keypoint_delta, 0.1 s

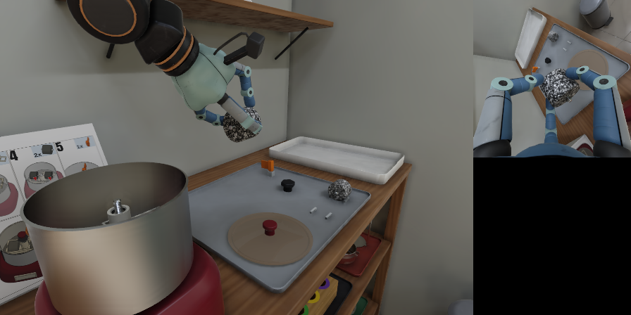R 11 78 452, 54 61 58, -43 79 -43, 47, tips 0 -23 143, 32 14 146, -33 15 146. Base. Camera 385, -1 33 95, 100 2 0

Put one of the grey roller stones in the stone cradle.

R457484468495512493507488506t500507497i470492488m530490488 B500500500
